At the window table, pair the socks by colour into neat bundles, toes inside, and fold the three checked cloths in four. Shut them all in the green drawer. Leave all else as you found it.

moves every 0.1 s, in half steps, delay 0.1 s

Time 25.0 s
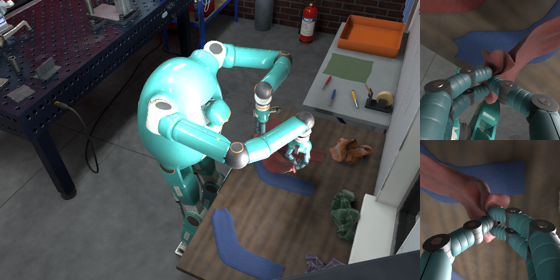C544 R580784503500600500588500453000t500495642i512506645m488506645e516727465 L548783552500600500510500401000t500506642i512494645m488493645e577734620

B500539501
B500539501
B500538500
B500536500
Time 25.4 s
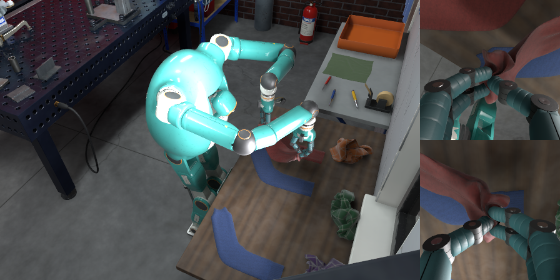C544 R587784519500600500588500453000t500495642i512506645m488506645e523727480 L555783568500600500511500401000t500506642i512494645m488493645e585734636

B500535500
B500533500
B500532501
B500530501
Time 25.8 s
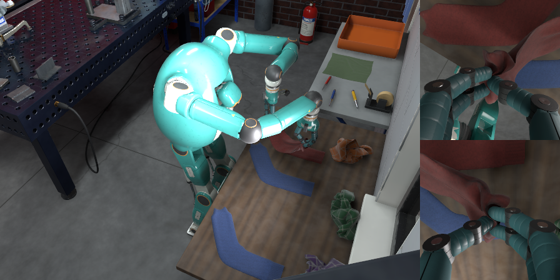C544 R593784533500600500588500453000t500495642i512506645m488506645e529727494 L562783582500600500511500401000t500506642i512494645m488493645e591734650

B500528500
B500525500
B500523500
B500520500
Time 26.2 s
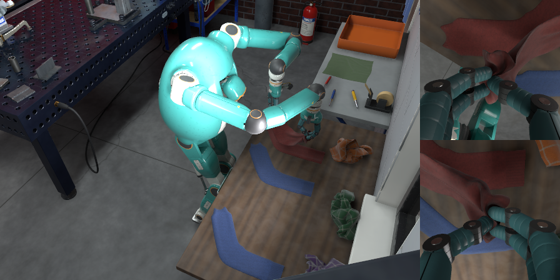C544 R599784544500600500588500453000t500495642i512506645m488506645e535727506 L567783593500600500511500401000t500506642i512494645m488493645e596734661

B500517500
B500515501
B500512500
B500509500
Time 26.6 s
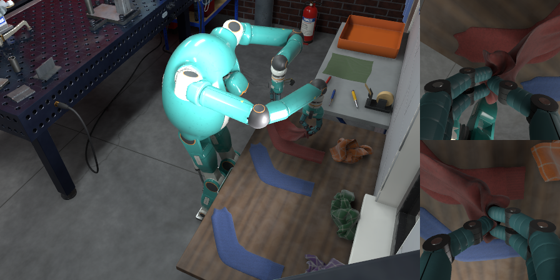C544 R602784551500600500588500453000t500495642i512506645m488506645e538727513 L570783600500600500511500401000t500506642i512494645m488493645e599734668

B500506500
hold
hold
hold
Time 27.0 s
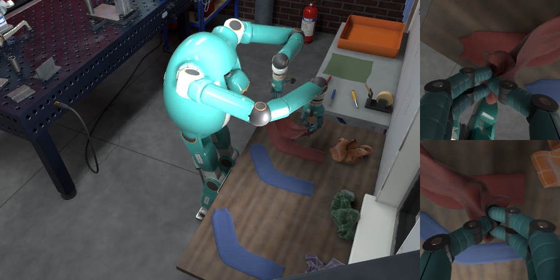C544 R603784554500600500588500453000t500495642i512506645m488506645e539727515 L572783603500600500511500401000t500506642i512494645m488493645e601734671

hold
hold
hold
R493506495 L492506493
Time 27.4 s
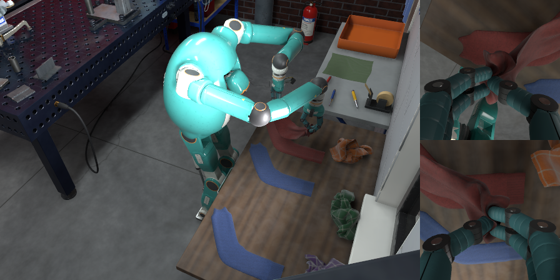C544 R603784554500600500588500453000t500495642i512506645m488506645e539727515 L572783603500600500511500401000t500506642i512494645m488493645e601734671

R485512487 L486512485
R478520477500498500500 L477520475500498500500
R474526473 L472526469
R471528472500498500500 L468528466500498500500
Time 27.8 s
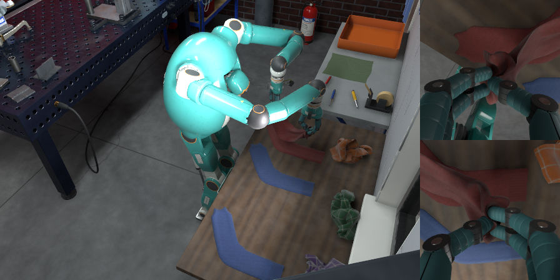C544 R600786551500600500589500454000t500495642i512506645m488506645e537728512 L569786600500600500511500401000t500506642i512494645m488493645e600736666

R468528471500498500500 L468528466
R468528471500498500500 L468528466500498500500
R472530474500498500500 L469528468
R486528485 L484528481500498500500
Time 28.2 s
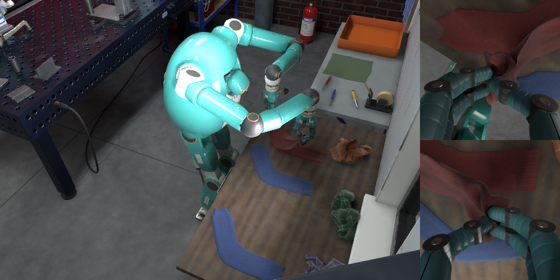C544 R594792545500600500589500455000t500495642i512506645m488506645e531732505 L562792592500600501513501401000t500506642i512494645m488493645e598741656

R501528497 L500528496
R513530509 L512530507
R519530513 L519530513
R521530512 L520530515
